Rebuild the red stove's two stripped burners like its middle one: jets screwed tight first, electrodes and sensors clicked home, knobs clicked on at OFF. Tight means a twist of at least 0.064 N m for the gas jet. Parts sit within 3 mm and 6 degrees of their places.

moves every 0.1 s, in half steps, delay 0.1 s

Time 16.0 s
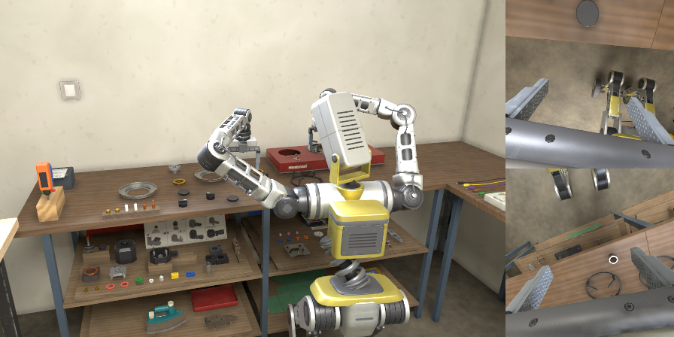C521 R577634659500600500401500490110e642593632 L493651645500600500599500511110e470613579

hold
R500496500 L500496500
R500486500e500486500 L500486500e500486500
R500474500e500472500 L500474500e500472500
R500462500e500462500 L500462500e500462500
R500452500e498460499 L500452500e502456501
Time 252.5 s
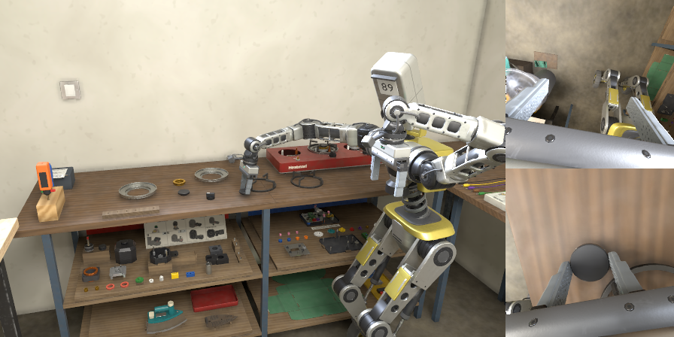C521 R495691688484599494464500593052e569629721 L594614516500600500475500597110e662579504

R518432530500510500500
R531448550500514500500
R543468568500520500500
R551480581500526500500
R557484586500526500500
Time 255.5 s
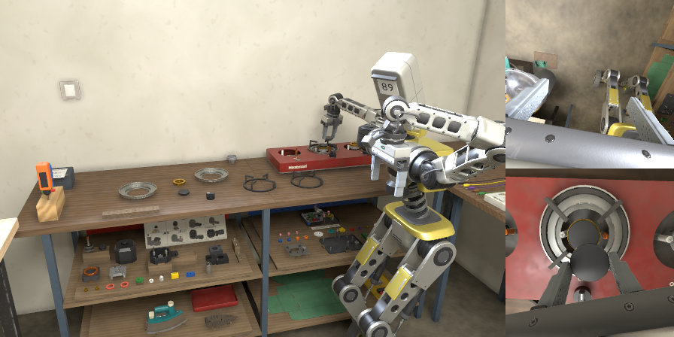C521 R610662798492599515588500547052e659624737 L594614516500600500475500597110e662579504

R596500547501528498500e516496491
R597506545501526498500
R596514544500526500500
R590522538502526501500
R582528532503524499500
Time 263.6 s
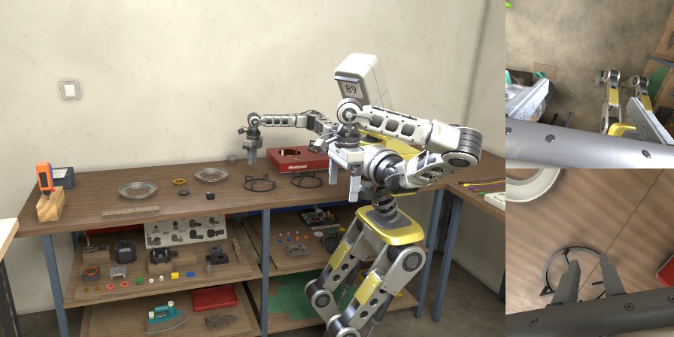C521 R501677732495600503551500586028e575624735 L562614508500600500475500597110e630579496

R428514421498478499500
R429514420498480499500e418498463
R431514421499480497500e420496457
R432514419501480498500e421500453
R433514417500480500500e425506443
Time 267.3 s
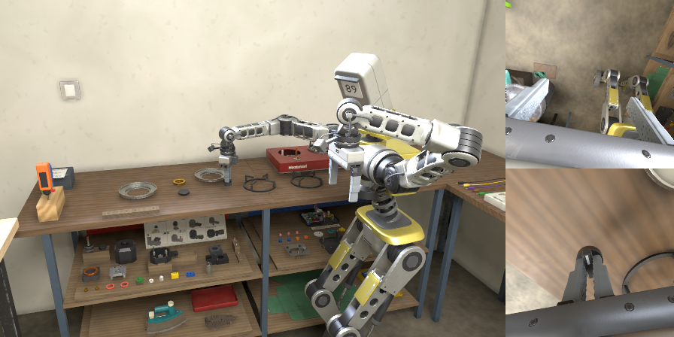C521 R478682693499600500528500596011e545624720 L562614508500600500474500597110e630579496

R587480565498530499500
R587482565498530499500
R587484565501530498500
R586486562501530498500
R588488563498530499500e595504524
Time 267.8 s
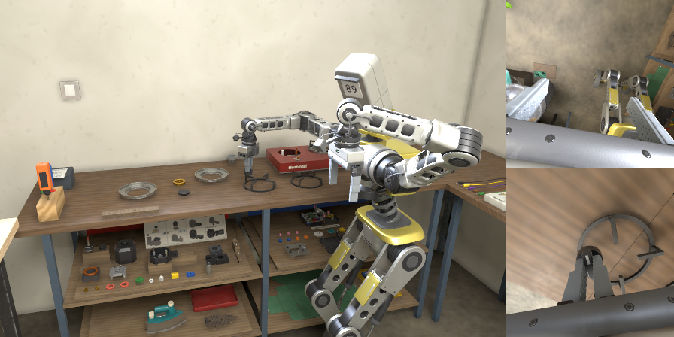C521 R501676711499600500554500584011e570623734 L562614508500600500474500597110e630579496

R587488565498530499500e596512515 Le500502500
R587486565501530498500
R585486564501530498500
R588488563500530500500
R588486563500530500500e588510488
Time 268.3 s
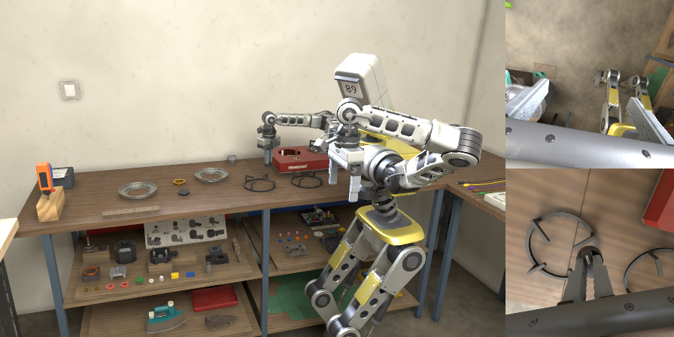C521 R525672728500600500575500566011e596625737 L562614508500600500475500597110e630579496

R587486565501530498500e579512484
R585488564499530497500e579492481
R585488564498530499500e574476478
R583488562500528500500e568482472
R578492556500526500500e556494475
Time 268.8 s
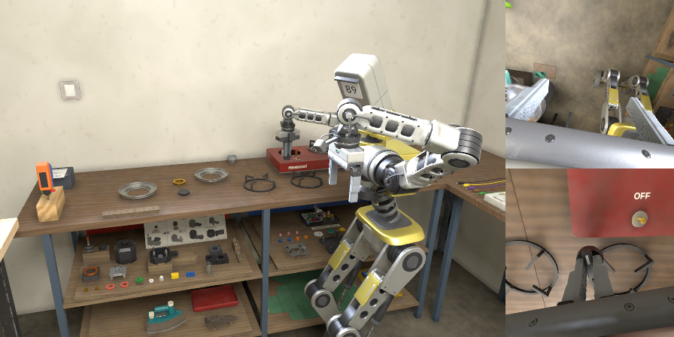C521 R549669745500600500591500542011e619624732 L562615508500600500474500597110e630579496

R561500545501522498500e540502481
R542506531501516498500e528502488
R522508518e513502492
hold
hold
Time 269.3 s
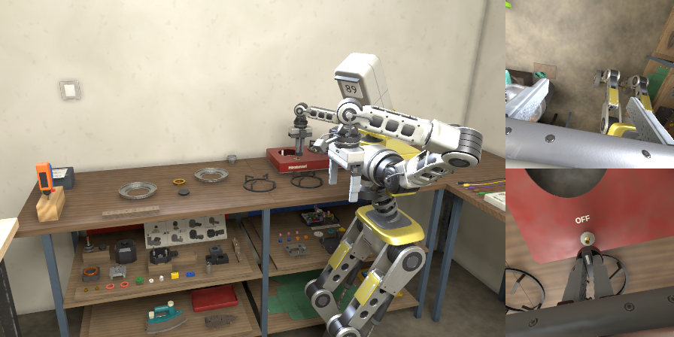C521 R564669756500600500597500525011e629624728 L562614508500600500474500597110e630579496

hold
R495506518
R492510533502502501500
R493512524
R497510508
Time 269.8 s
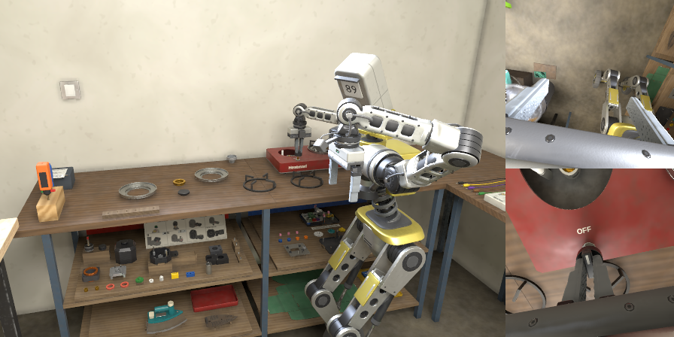C521 R563671760500600500597500525011e627624729 L562614508500600500475500597110e630579496

R500512500
R500516500
hold
hold
hold
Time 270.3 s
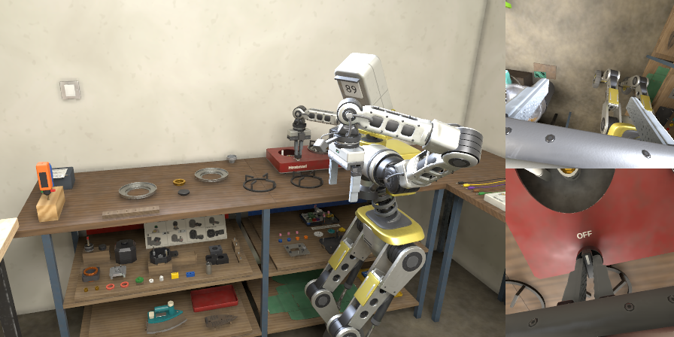C521 R563673760500600500597500525011e627624729 L562614508500600500474500597110e630579496

hold
hold
R501500503
hold
R501500503500500500500
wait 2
R501512503
R501524503
R501528503e504512498
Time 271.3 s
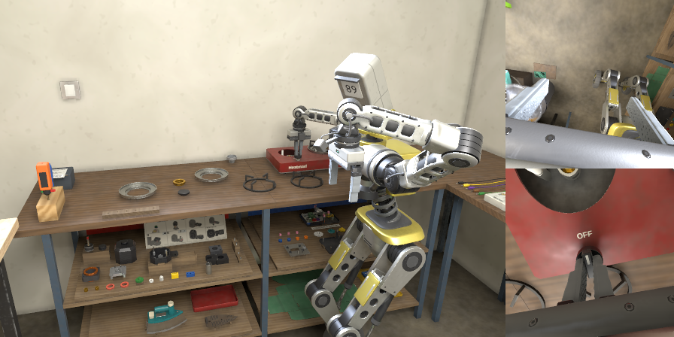C521 R563674760500600500597500525011e627624729 L562615508500600500474500597110e630579496

R501526503e501516498
R501526503e504510498
R501528503
hold
hold
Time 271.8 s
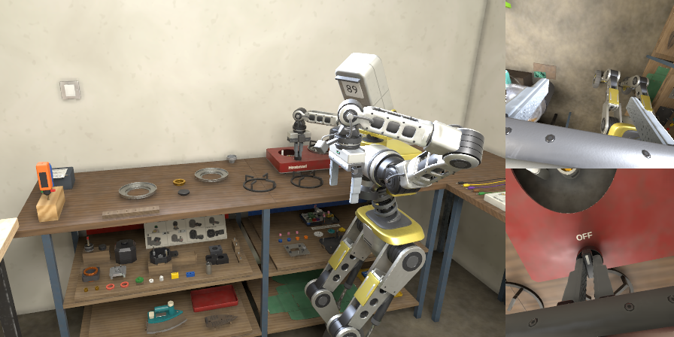C521 R563676760500600500597500525011e627626729 L562615507500600500475500597110e630579496

hold
R501512503
R501500503
R501496503
hold
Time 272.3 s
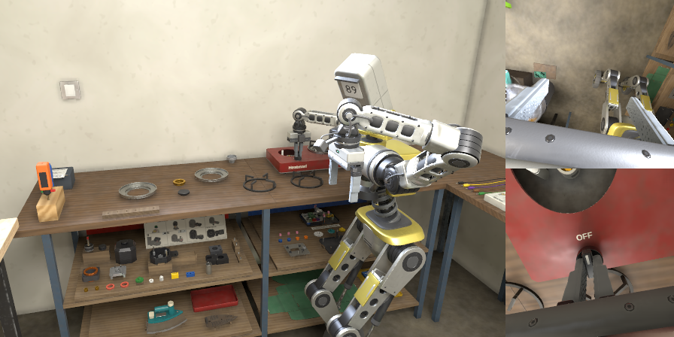C521 R563676760500600500597500525011e627625729 L562615508500600500474500597110e630579496

hold
R501496503500500500513
hold
hold
hold
R500498500
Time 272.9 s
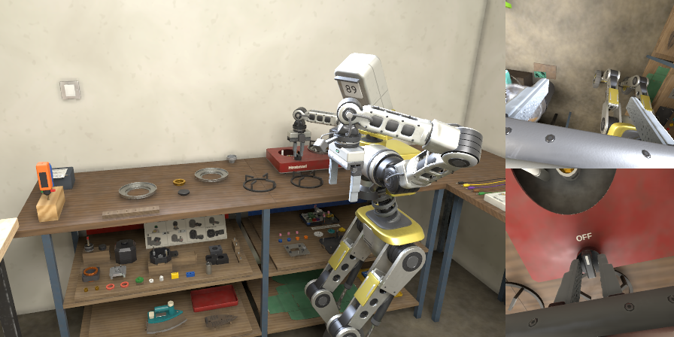C521 R563676761500600500597500525024e627625729 L562614508500600500475500597110e630579496

R500486500
R500472500
R500466500
R500468500
R500482500e498502503
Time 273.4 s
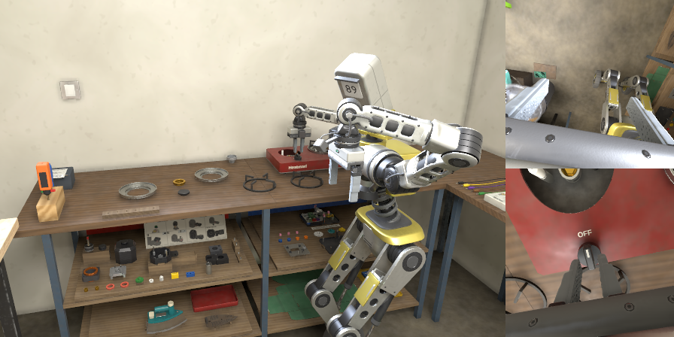C521 R563669761500600500597500525024e627623729 L562614508500600500475500597110e630579496

hold
R500500500
hold
hold
B506500500
B516500500
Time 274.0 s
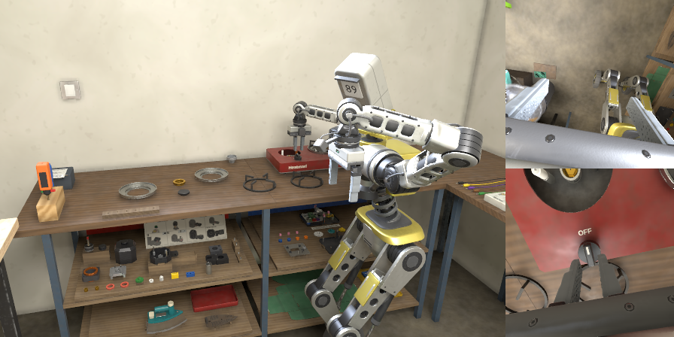C521 R563668761500600500597500525024e627623729 L562614508500600500474500597110e630579496

B529500500
B540500500
B549500499
B556500499
B561500500
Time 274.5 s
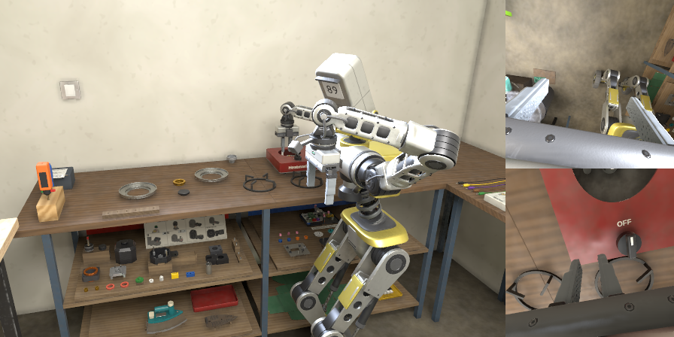C521 R544668756500600500597500525024e611623725 L543614503500600500475500597110e614579492

B564500500
B565500499
B563500499
B559500500
B553500500
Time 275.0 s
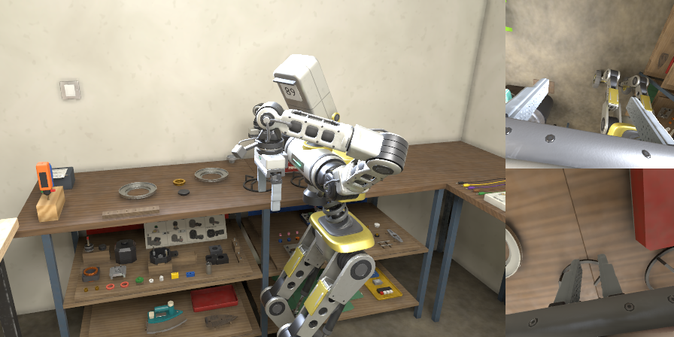C521 R510668747500600500597500524024e577623716 L509615495500600500475500597110e580579483

B545500500
B534500499
B523500500
R503500499500500500500 B512500500
hold
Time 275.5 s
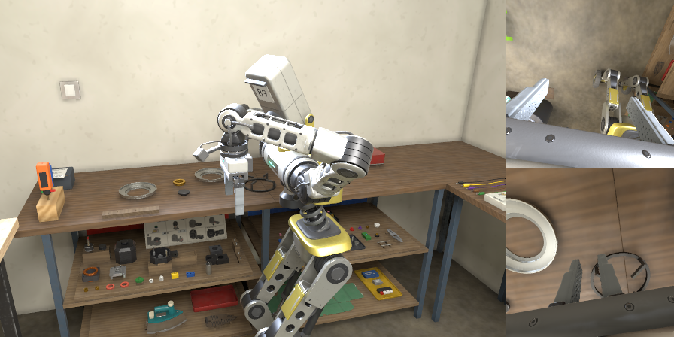C521 R491668743500600500597500524024e556623711 L489615490500600500475500597110e558579478

R502500501
hold
hold
hold
hold
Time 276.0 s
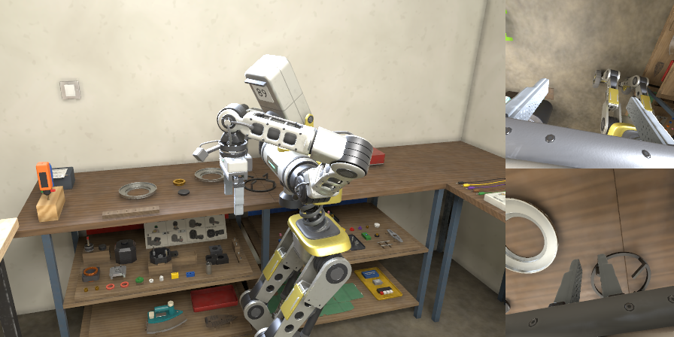C521 R491668743500600500597500524024e555623711 L489614490500600500475500597110e558579478

R500500500500492500540
R500500500500454500540
R500500500500414500540e502502501
R500500500500394500511
R500500500500390500500e502502501
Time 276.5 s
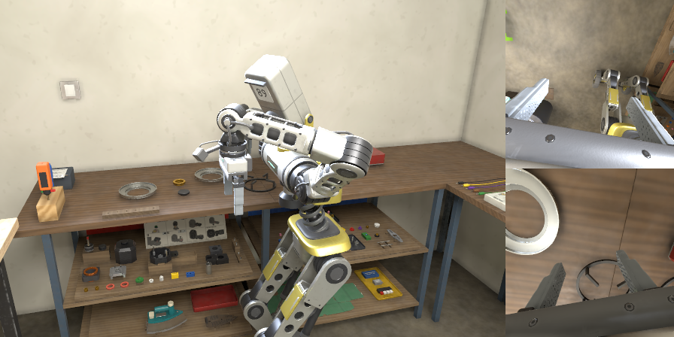C521 R491668743500600500578500563074e555623711 L489614490500600500475500597110e558579478

R500500500500390500500
R500500500500390500500e502502501
R500500500500390500500
R500500500500390500500e501502503
R500500500500392500500
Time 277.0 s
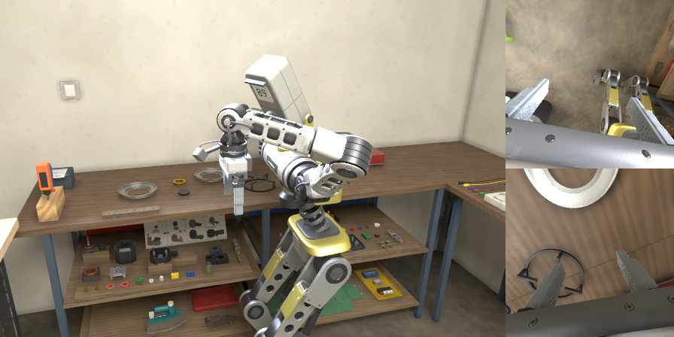C521 R491668743500600500486500599074e555623711 L489614490500600500475500597110e558579478

R501500503500398500500e498502503
R497502518502428497500
R491506535505460493500
R485510553507472493500
R482512565510472492500e455498520
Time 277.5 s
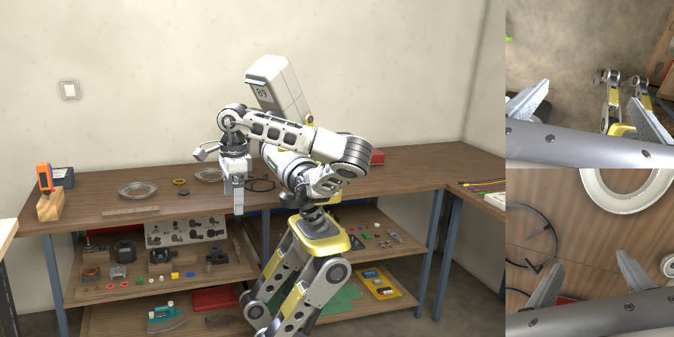C521 R490669748503600503427500568074e552623712 L489614490500600500475500597110e558579478

R481514570510470492500
R480516571510468492500
R482518572513468492500
R480520571515468493500
R479522573515468496500
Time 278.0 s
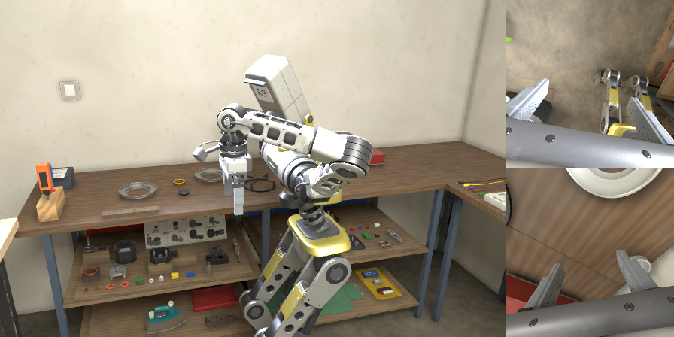C521 R485673767508599514410501544074e540621716 L489614490500600500475500597110e558579478

R479524573514470497500e457510509
R480524571514470497500e454514510
R478526570514468497500
R479528566514470497500
R480526561513474499500
